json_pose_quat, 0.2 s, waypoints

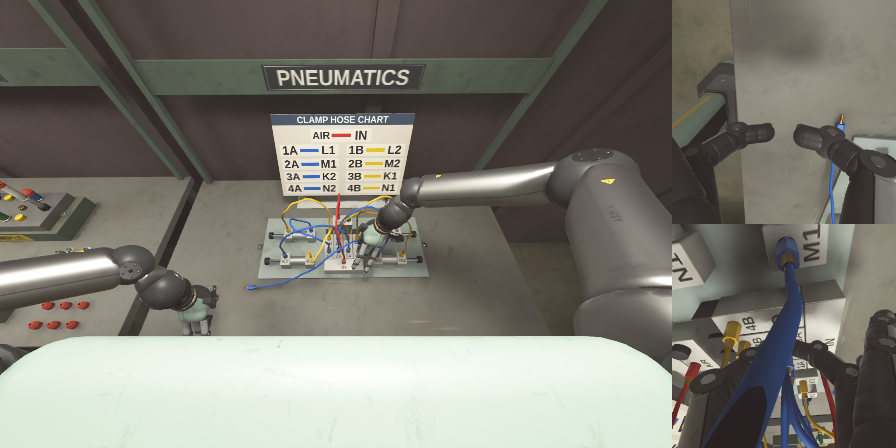R 486 -88 103, 2 34 -94, -100 7 1, 8, tips 0 -15 143, 23 83 143, 0 10 144, -23 78 145. L 263 368 113, -1 1 -100, 100 3 -1, 15, tips 0 17 129, 23 -103 129, 0 -16 130, -23 -102 129. Base. Head 0 57. Camera 124 1 816, 54 0 -84, 0 -100 0
{"right": {"position": [0.486, -0.088, 0.103], "rotation": [0.123, -0.673, 0.720, 0.119], "gripper": 0.008, "thumb": [0.000, -0.015, 0.143], "index": [0.023, 0.083, 0.143], "middle": [0.000, 0.010, 0.144], "ring": [-0.023, 0.078, 0.145]}, "left": {"position": [0.263, 0.368, 0.113], "rotation": [0.008, -0.698, -0.716, -0.002], "gripper": 0.015, "thumb": [0.000, 0.017, 0.129], "index": [0.023, -0.103, 0.129], "middle": [0.000, -0.016, 0.130], "ring": [-0.023, -0.102, 0.129]}, "base": [0.000, 0.000, 0.000], "head": [0.000, 0.999]}

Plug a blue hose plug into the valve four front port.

{"right": {"rotation": [0.125, -0.634, 0.754, 0.115], "gripper": 0.000, "thumb": [0.000, 0.014, 0.126], "index": [0.023, 0.088, 0.141], "middle": [0.000, -0.029, 0.117]}, "left": {"position": [0.263, 0.369, 0.113], "ring": [-0.023, -0.102, 0.130]}}
